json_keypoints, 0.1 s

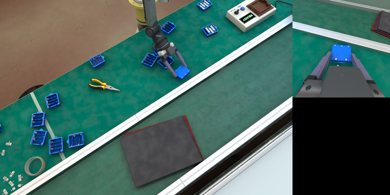R 382 257 773, 40 61 -68, 83 -55 0, 64. Camera 1034 299 1786, -42 -16 -89, -20 98 -8
{"arm": {"points": [333.8, 184.0, 854.4, 347.2, 280.5, 772.7, 417.6, 233.8, 772.6]}}

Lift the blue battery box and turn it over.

{"arm": {"points": [341.7, 180.3, 873.5, 350.0, 276.1, 791.0, 419.4, 233.4, 788.7]}}
